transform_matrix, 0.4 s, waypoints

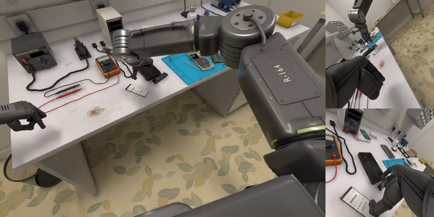R 629 -77 82, 7 8 -99, 74 -67 0, 40, tips 13 3 98, 12 76 98, 5 37 62, -9 34 55, -18 33 50. L 470 260 83, 6 -14 -99, -42 90 -15, 0, tips 17 -37 67, 15 -40 105, 5 -36 62, -8 -34 55, -18 -32 50. Base. Head -17 52. Camera 125 -18 494, 59 -18 -79, -29 -96 0
right matrix: 0.665 0.743 0.070 0.629 0.739 -0.669 0.082 -0.077 0.108 -0.002 -0.994 0.082; gripper: 0.040; thumb: 0.013 0.003 0.098; index: 0.012 0.076 0.098; middle: 0.005 0.037 0.062; ring: -0.009 0.034 0.055; little: -0.018 0.033 0.050
left matrix: -0.906 -0.420 0.062 0.470 -0.424 0.895 -0.138 0.260 0.003 -0.151 -0.989 0.083; gripper: 0.000; thumb: 0.017 -0.037 0.067; index: 0.015 -0.040 0.105; middle: 0.005 -0.036 0.062; ring: -0.008 -0.034 0.055; little: -0.018 -0.032 0.050
base: 0.000 0.000 0.000
head: -0.294 0.910

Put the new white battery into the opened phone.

right matrix: 0.665 0.743 0.070 0.629 0.739 -0.669 0.082 -0.078 0.108 -0.003 -0.994 0.082; thumb: 0.012 0.003 0.098
left matrix: -0.906 -0.420 0.061 0.470 -0.424 0.895 -0.136 0.260 0.002 -0.150 -0.989 0.083; index: 0.014 -0.039 0.104; little: -0.019 -0.032 0.051
base: -0.009 0.035 -0.025
head: -0.296 0.909
